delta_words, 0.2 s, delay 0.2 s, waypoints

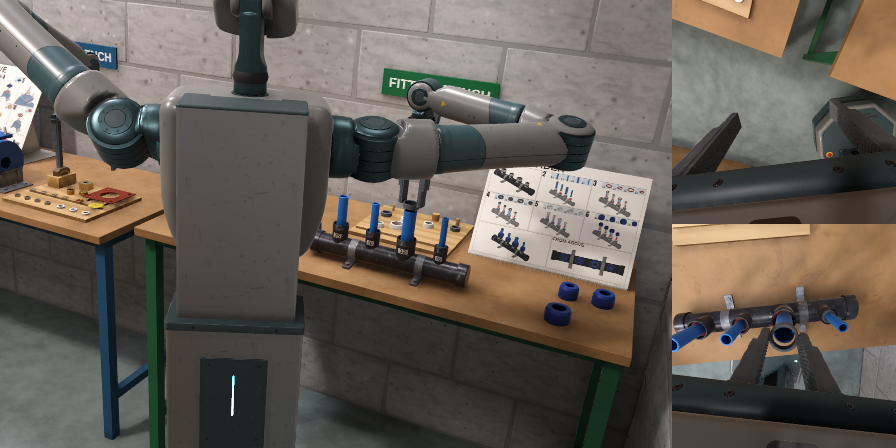R 228 518 1585, 0 100 0, 78 0 -62, 41. L -620 538 1746, 0 100 0, 100 0 6, 128. Base. Camera 717, 3 35 94, 100 -8 0

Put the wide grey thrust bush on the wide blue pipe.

R right 1 down 12 tipaway 0 close 40 L right 0 tipaway 0 B500500500
